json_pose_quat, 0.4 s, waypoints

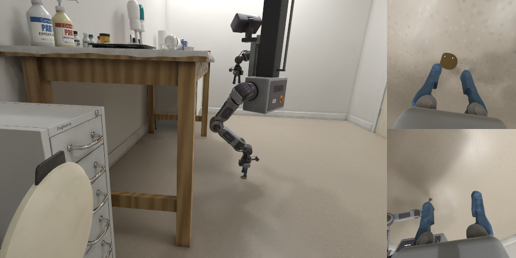R 380 -278 613, 0 0 -100, 0 -100 0, 72. L 40 109 43, 8 -9 -99, -68 73 -12, 37. Base. Camera -626 1457 765, 62 -74 -28, -76 -65 3
{"right": {"position": [0.380, -0.278, 0.613], "rotation": [0.000, -1.000, 0.000, 0.000], "gripper": 0.072}, "left": {"position": [0.040, 0.109, 0.043], "rotation": [0.022, -0.365, 0.929, -0.058], "gripper": 0.037}, "base": [0.000, 0.000, 0.000]}

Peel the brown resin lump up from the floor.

{"left": {"position": [0.044, 0.100, 0.028], "rotation": [-0.001, -0.329, 0.944, 0.000], "gripper": 0.056}}
